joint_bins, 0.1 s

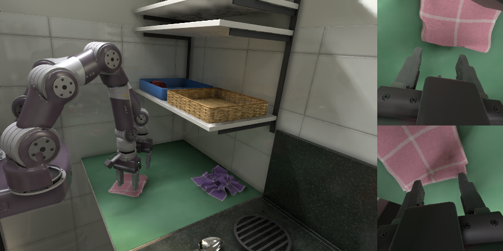R joints -23 27 27 116 1 10 -16, 339 -71 885, 0 0 -100, 61 -79 0, 58. L joints -24 30 32 86 3 32 -110, 428 23 905, -3 -2 -100, -76 65 1, 58. Torso joints 740. Base. Camera 100 -836 1415, 53 79 -33, 84 -54 6

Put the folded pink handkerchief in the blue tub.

133 126 128 127 136 129 104 157 125 131 127 124 132 130 127 169 128 128 128 128
